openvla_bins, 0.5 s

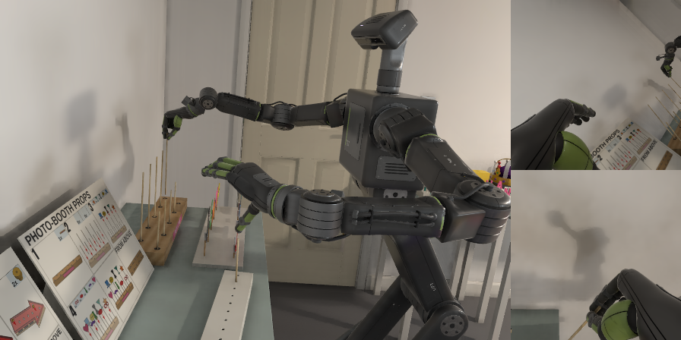R -335 -128 1699, -36 91 22, -83 -41 38, 0, tips 16 42 122, 16 57 126, 4 49 121, -10 40 66, -22 38 59. L -52 55 849, -62 42 66, 39 90 -21, 96, tips 15 12 123, 21 -106 124, 4 -106 125, -13 -107 122, -28 -104 102. Base. Camera 1371, 8 -97 -24

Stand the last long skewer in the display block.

127 135 129 128 128 128 0 128 128 128 128 128 128 128 128 128 128 128 128 128 128 128 128 128 128 128 128 128 255 128 128 128 128 128 128 128 128 128 128 128 128 128 128 128 128 128 128
